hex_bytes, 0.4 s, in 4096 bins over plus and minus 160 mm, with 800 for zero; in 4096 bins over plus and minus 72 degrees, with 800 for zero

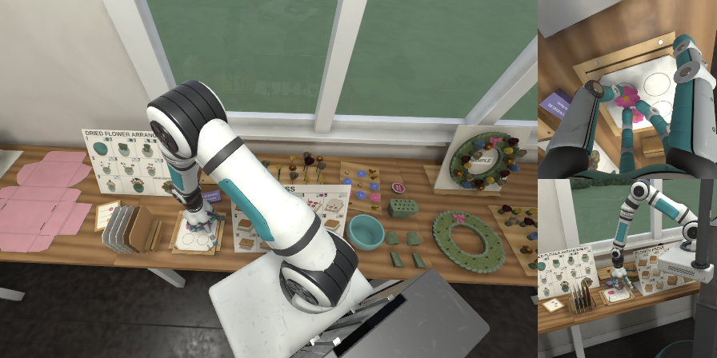R -259 883 401, 0 100 0, -96 0 -28, 28, tips 0 -22 147, 94 -31 143, 13 17 146, -13 18 147, -94 -31 143. Base. Camera 943, 0 82 58, 100 0 0

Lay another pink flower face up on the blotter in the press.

7F87E6800800800800EAC800800800800800800800800800800800800800800800800800800
